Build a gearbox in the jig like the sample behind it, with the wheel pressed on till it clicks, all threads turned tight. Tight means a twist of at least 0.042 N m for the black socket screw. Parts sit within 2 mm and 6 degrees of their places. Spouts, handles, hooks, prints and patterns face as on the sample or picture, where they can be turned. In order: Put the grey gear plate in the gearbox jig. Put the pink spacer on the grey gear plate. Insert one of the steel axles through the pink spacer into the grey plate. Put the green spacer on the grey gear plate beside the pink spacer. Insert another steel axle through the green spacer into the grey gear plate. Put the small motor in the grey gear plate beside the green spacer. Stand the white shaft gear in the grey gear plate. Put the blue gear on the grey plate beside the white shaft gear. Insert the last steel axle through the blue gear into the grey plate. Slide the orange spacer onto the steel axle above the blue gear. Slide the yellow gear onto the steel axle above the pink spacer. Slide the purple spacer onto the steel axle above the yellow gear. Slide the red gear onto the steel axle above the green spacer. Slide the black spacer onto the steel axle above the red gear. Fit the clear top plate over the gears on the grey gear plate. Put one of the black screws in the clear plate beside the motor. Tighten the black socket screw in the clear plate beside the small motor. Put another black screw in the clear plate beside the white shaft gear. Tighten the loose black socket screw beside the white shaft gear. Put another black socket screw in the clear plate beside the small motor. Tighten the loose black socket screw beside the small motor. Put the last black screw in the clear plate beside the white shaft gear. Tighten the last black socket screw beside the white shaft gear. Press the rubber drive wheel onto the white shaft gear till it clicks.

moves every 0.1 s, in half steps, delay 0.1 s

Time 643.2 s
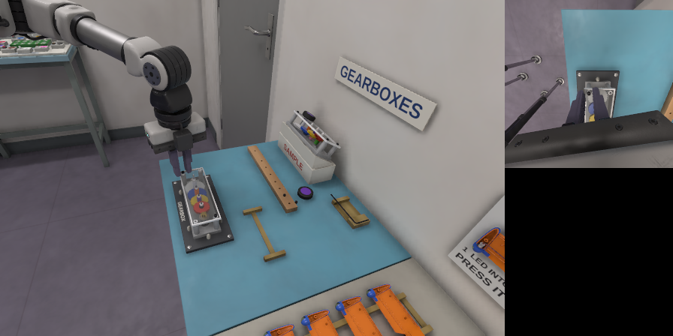C539 R469598366500600500572500570015e387524402

hold
R500500500500500500485
hold
hold
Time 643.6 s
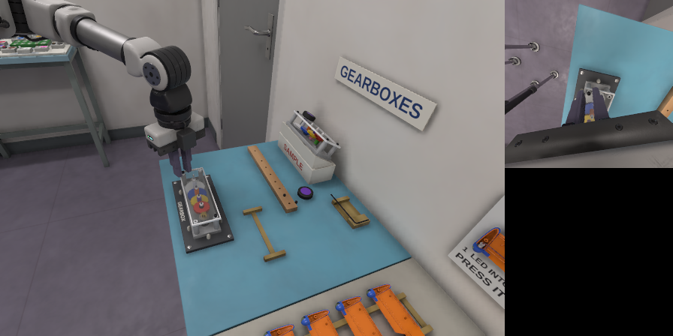C539 R469598366500600500567500574015e387524402

hold
hold
hold
R500500500500508500500
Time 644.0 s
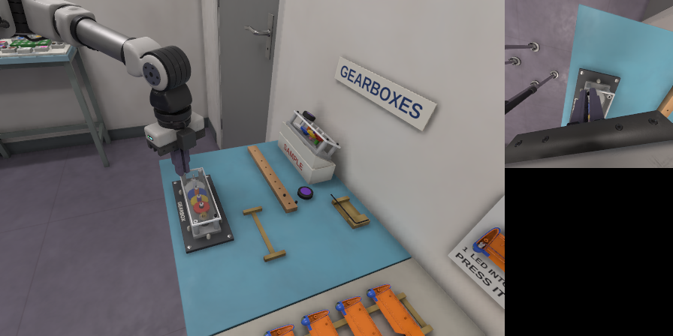C539 R469598366500600500568500574005e387524402

R500500500500546500500
R500500500500588500500e501498501
R500500500500614500500
R500500500500618500500
